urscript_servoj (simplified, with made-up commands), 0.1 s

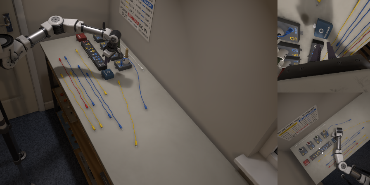R joints -28 100 97 72 -98 -100 15, 831 -33 970, -13 20 -97, -84 -54 0, 21. Torso joints 667. Base. Camera 228 -1294 2047, 42 59 -69, 86 -49 10
servoj([-0.4957, 1.7401, 1.6963, 1.2481, -1.7076, -1.7399, 0.2671])
rq_move(206)
set_torso([0.667])
set_base([0.000, 0.000, 0.0000])

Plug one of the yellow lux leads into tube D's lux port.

servoj([-0.3907, 1.7601, 1.7650, 1.1829, -1.6913, -1.7798, 0.3756])
set_base([0.000, 0.000, 0.0001])
